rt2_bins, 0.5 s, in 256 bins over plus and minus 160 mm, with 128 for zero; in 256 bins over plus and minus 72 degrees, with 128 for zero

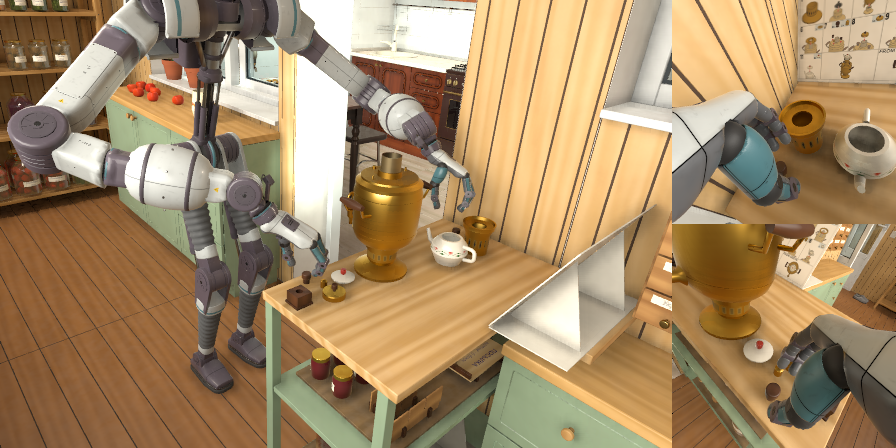R 586 -172 63, -10 27 -96, 94 33 0, 52, tips 21 22 154, 33 94 155, 9 94 155. L 696 341 118, 15 -22 -96, -83 -56 0, 51, tips 22 -22 153, 34 -94 155, 9 -94 154. Base. Camera 1365 -955 708, -59 68 -43, 74 67 5

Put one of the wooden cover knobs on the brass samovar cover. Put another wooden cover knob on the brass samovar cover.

0 128 128 128 128 128 128 144 128 128 128 128 128 128 128 128 128 141 154 90 125 127 135 145 128 128 128 128 128 128 128 128 128 128 128 128
